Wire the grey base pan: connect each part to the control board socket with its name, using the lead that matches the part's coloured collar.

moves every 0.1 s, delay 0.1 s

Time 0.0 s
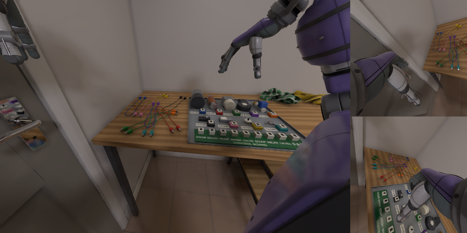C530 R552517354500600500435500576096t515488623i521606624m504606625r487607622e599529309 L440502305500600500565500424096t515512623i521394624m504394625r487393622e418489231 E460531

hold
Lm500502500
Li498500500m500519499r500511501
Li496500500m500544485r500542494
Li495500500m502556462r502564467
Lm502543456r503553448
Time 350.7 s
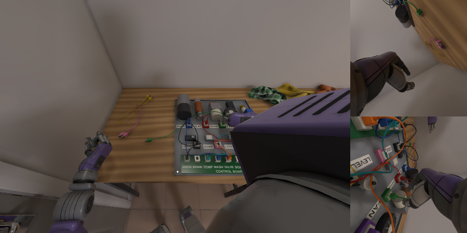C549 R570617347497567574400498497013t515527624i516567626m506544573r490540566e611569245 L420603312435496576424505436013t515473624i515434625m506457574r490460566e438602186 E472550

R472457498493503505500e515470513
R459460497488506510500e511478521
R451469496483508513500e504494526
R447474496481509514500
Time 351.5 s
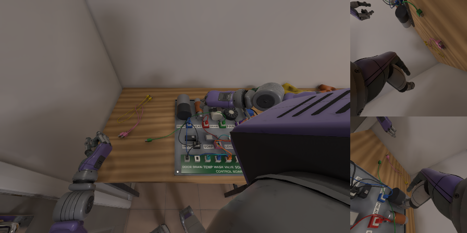C549 R533593342486589543407474524013t515527624i516566625m506543574r490540566e617557265 L420603312435496576424505436013t515473624i515434625m506457574r490460566e438602186 E472550

R450497496480510512500e487495547
R455499496482509511500e485497541
R459501496482508510500e482508534
R461503497482508510500e475531523
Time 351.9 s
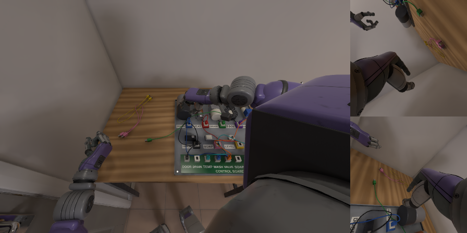C549 R512593340475595520416468544013t515527624i516566625m506543574r490540566e612555285 L420603312435496576424505436013t515473624i515434625m506457574r490460566e438602186 E472550

R460503498482509510500e467546517
R456502497481509510500e459550514
R450505496478511511500e451550514
R446506496475512511500e446546512
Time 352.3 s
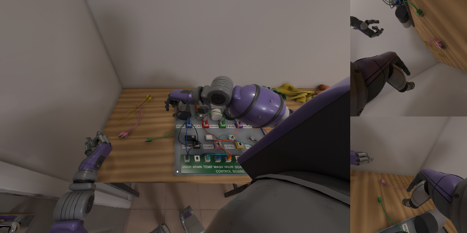C549 R494594338463593498427472562013t515527624i516566625m506543574r490540566e599571293 L420603312435496576424505436013t515473624i515434625m506457574r490460566e438602186 E472550

R447508496474512511500
R455506497476512510500
R467507497479510507500
R478505498483509506500
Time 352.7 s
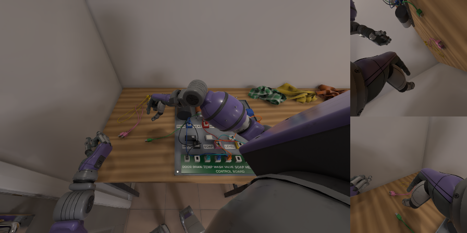C549 R473596335448581474443489581013t515527624i516566625m506543574r490540566e577587297 L420603312435496576424505436013t515473624i515434625m506457574r490460566e438602186 E472550

R488503499487507505500
R495502500492504503500
R499501500497501501500
hold
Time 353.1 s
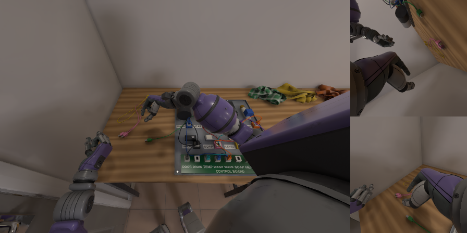C549 R468597335441573466449500586013t515527624i516566625m506543574r490540566e570591296 L420603312435496576424505436013t515473624i515434625m506457574r490460566e438602186 E472550

hold
B497501496
B488504483
B476508465
B466512449
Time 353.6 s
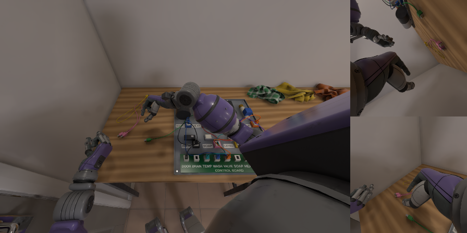C550 R468598334441573465449500586013t515527624i516566625m506543574r490540566e570591295 L420603312435496576424505436013t515473624i515434625m506457574r490460566e438602185 E472550

B459515438
R500499499 B456516434
B459515439
B465513448
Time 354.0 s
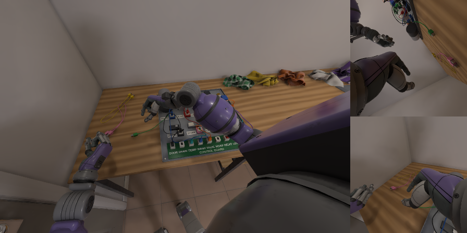C549 R468597335441573466449500586013t515527624i516566625m506543574r490540566e570591296 L420603312435496576424505436013t515473624i515434625m506457574r490460566e438602186 E472550

B476509463
B489504482
hold
hold
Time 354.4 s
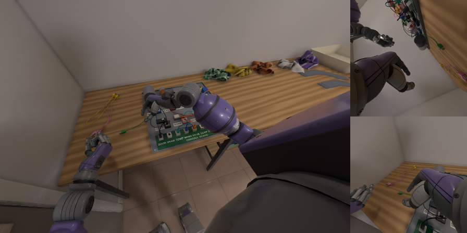C549 R468597335441573466449499586013t515527624i516566625m506543574r490540566e570591297 L420603312435495576424505435013t515473624i515434625m506457574r490460566e438602187 E472550

hold
hold
hold
hold
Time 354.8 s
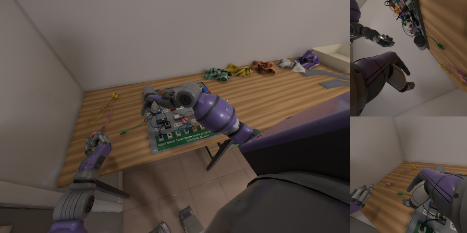C549 R468597335441573466449500586013t515527624i516566625m506543574r490540566e570591296 L420603312435496576424505436013t515473624i515434625m506457574r490460566e438602186 E472550

hold
R493506505
R486512509
R479519514
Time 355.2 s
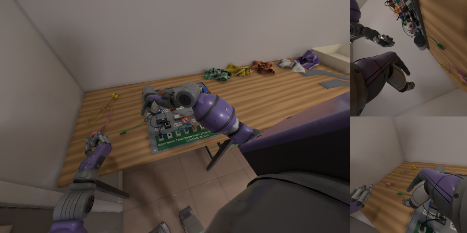C549 R467598336441573466449500586013t515527624i516566625m506543574r490540566e569591296 L420603312435496576424505436013t515473624i515434625m506457574r490460566e438602186 E472550

R474524518
R470530520
R467535521
R467538519
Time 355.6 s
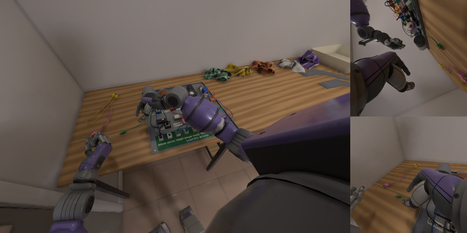C549 R457608342441573465449500586013t515527624i516566625m506543574r490540566e558593298 L420603312435496576424505436013t515473624i515434625m506457574r490460566e438602186 E472550

R469539517
R475537512
R481534507
R487527503500501500500
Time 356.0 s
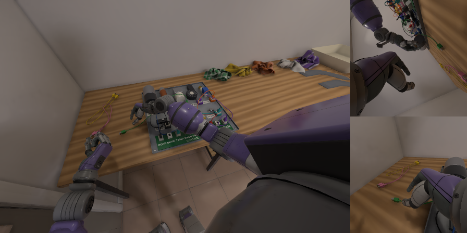C549 R444623349441573465449500586013t515527624i516566625m506543574r490540566e545594300 L420603312435496576424505436013t515473624i515434625m506457574r490460566e438602186 E472550

R492520500
R496511500
hold
hold
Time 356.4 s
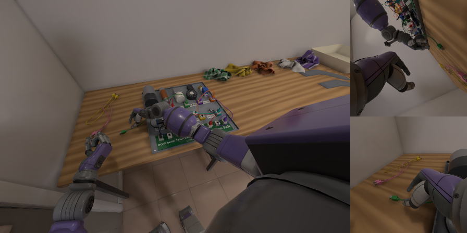C549 R440632350441573465449500586013t515527624i516566625m506543574r490540566e540594299 L420603312435496576424505436013t515473624i515434625m506457574r490460566e438602186 E472550

hold
hold
R489504492
R478509485
R475513483
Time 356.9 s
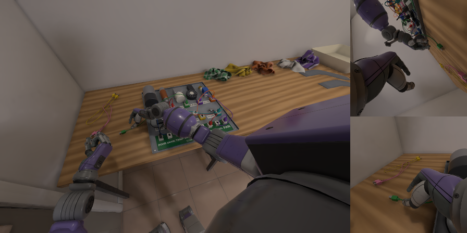C549 R439633349441573466449500586013t515527624i516566625m506543574r490540566e538595298 L420603312435496576424505436013t515473624i515434625m506457574r490460566e438602186 E472550

R481514488
R489513493
R494509496t500503500i500498500
R498505498t500505500i500496500
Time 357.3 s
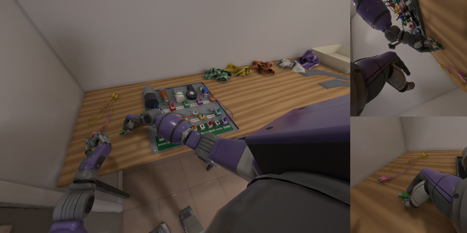C549 R431638344441573465449500586013t515527624i516566625m506543574r490540566e532596296 L420603312435496576424505436013t515473624i515434625m506457574r490460566e438602186 E472550

R499502499i500496500
Rt500504500i500495500
Rt499504500i500495500
Rt499504500i500495500
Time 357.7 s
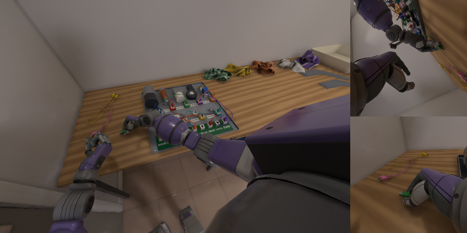C549 R430639343441573465449500586006t516531624i516562625m506543574r490540566e531596295 L420603312435496576424505436013t515473624i515434625m506457574r490460566e438602186 E472550

Rt499505500i501495500
Rt499503499i500497499
Rt500507497i501493497m500500499r500500499
Rt500508497i501492497m500500497r500500497
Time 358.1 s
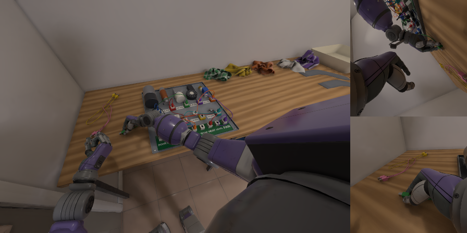C549 R430639343441573465449500586003t516533625i516559626m506543574r490540566e531596295 L420603312435496576424505436013t515473624i515434625m506457574r490460566e438602186 E472550

Rt500505498i501496498
Rm500500497r500500497
Rm500500497r500500497
Rm500500497
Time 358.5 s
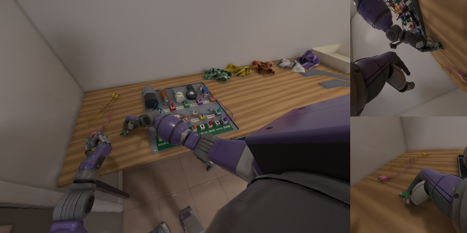C549 R430640343441573465449500586003t516533624i516559625m507544571r490540562e531596295 L420603312435496576424505436013t515473624i515434625m506457574r490460566e438602186 E472550

hold
R500499500m500500498r500501499
R501494501
R502488502
R505478503
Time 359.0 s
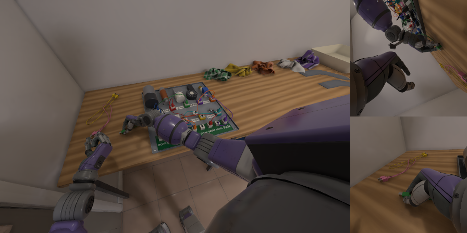C549 R430638343441573465449500586003t516533624i516559625m507544567r490541560e531596295 L420603312435496576424505436013t515473624i515434625m506457574r490460566e438602186 E472550

R506469504e513496509
R505460506e512493514
R502454507t500506499i500494499m500500499r500501499
R501446508t500505499i500495499
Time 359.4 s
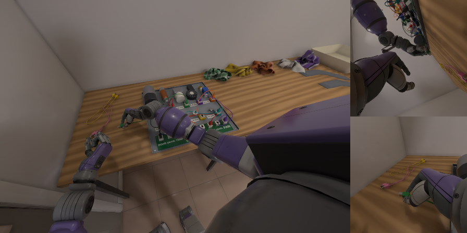C549 R432624345441573466450500586003t516534624i516559625m507544567r490541560e535594299 L420603312435496576424505436013t515473624i515434625m506457574r490460566e438602186 E472550

R502441508t501506499i501494499
R504439508500499500500t501507498i501493498m500500499r500500499
R505439507501499500500t501508498i501492498m500501498r500500498
R507438507504497499500t501509498i501491497r499501498
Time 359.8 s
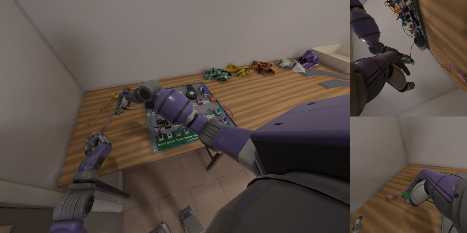C549 R433600349441573466449500586002t516534624i516559626m507544566r490542559e536589305 L420603312435496576424505436013t515473624i515434625m506457574r490460566e438602186 E472550

R509438506508495498500t501510497i502490496m500501498
R514439505513492496500i502489496m500500498r500501499
R519439503517489495500i501491497
R524450500522486494500t501511497i501490497r500500499
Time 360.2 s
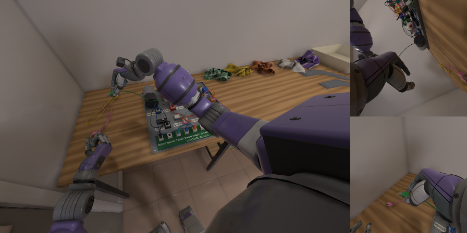C549 R438574351447580472442490581002t516534624i516558625m507545563r490543557e536579315 L420603312435496576424505436013t515473624i515434625m506457574r490460566e438602186 E472550

R527462497525485493500
R530477494527484491500t501510497i502489496
R530491492526484491500
R530504490526484491500
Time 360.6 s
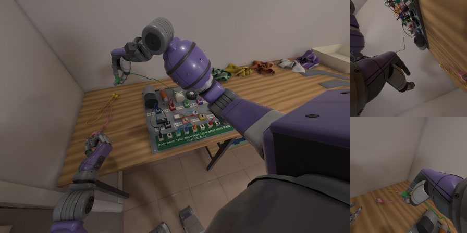C549 R451561350461592494425472559002t516534624i516558625m507545563r490543556e543570322 L420603312435496576424505436013t515473624i515434625m506457574r490460566e438602186 E472550

R530513488525485491500t501509497i501491497
R531522487525485490500t501508498i501493498
R531528487526485490500t501509497i501492497
R532536485526485489500t501510497i501490497
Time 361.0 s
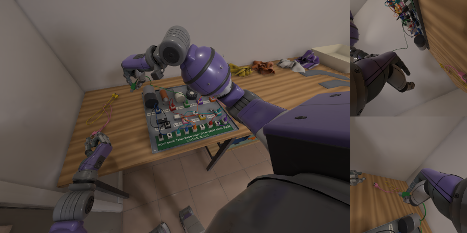C549 R464567347472593522410466529002t516534624i516558625m507545563r490543556e559570321 L420603312436496576424505436013t515473624i515434625m506457574r490460566e438602186 E472550

R532541485526485489500t501509497i501491497
R532547484526485489500t501507498i501492498
R532552484525485489500t501506498i501493498
R530555485524487489500t501504499i501496499m500500501r500500501
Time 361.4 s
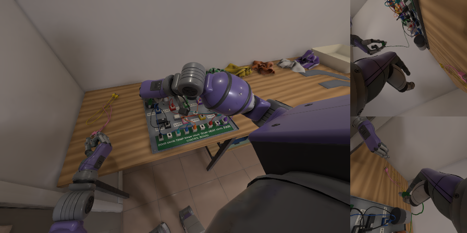C549 R477584341478583550403476497002t516534624i516559625m507545563r490543556e579571311 L420603312436496576424505436013t515473624i515434625m506457574r490460566e438602186 E472550

R528555486522488489500i501495498m500500502r500499502
R525557487520489490500t500505499m500500503
R523558488517491492500t500504499r500499502
R518552490511494495500i500496499
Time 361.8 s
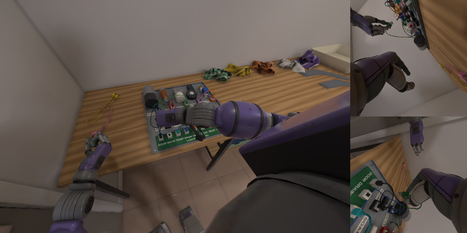C549 R489607336479568570403495476003t516533624i516559625m507545565r490542558e594571299 L420603312436496576424505436013t515473624i515434625m506457574r490460566e438602186 E472550

R514545493
R508534497501500499500
R504524499
R501513500
